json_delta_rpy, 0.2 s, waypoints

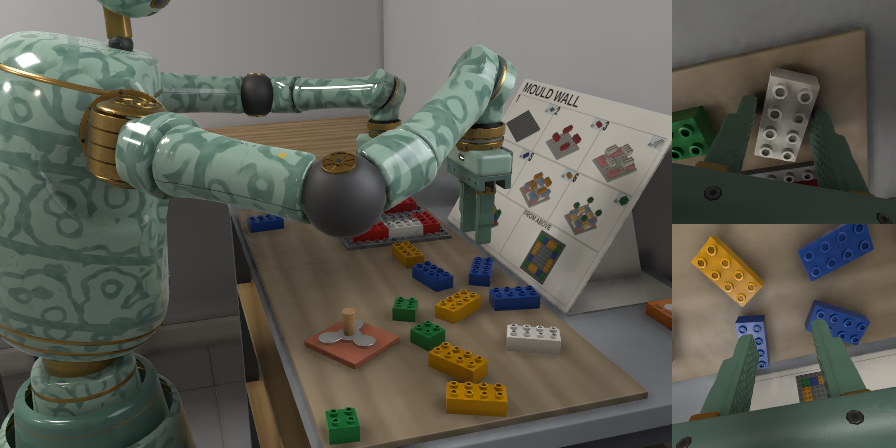R 561 -358 113, 0 0 -100, 13 99 0, 41. L 632 104 28, 0 -1 -100, 85 -52 1, 41. Base. Camera 63 -1149 459, 32 88 -34, 93 -35 -3

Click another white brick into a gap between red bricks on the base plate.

{"right": {"position": {"x": -0.7, "y": -1.1, "z": 0.6}, "rotation": {"roll": 0.1, "pitch": -0.5, "yaw": 0.0}}, "left": {"position": {"x": -0.7, "y": -0.4, "z": -0.1}, "rotation": {"roll": 0.0, "pitch": -0.1, "yaw": 0.9}, "grip": 0.01}, "base": {"forward": 0.1, "left": 0.3, "turn_left": 0.0}}
